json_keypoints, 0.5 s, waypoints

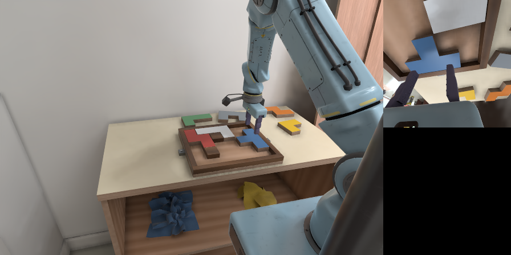R 531 10 77, 1 0 -100, 100 2 1, 60. Base. Camera -167 383 486, 85 -19 -49, -22 -98 0
{"arm": {"points": [530.7, 9.3, 197.4, 491.4, 9.2, 77.2, 571.2, 10.4, 77.6]}, "base": [0.0, 0.0, 0.000]}

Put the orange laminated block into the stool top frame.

{"arm": {"points": [644.4, -157.5, 194.7, 604.8, -155.6, 74.6, 684.6, -158.7, 74.8]}, "base": [0.0, 0.2, 0.000]}
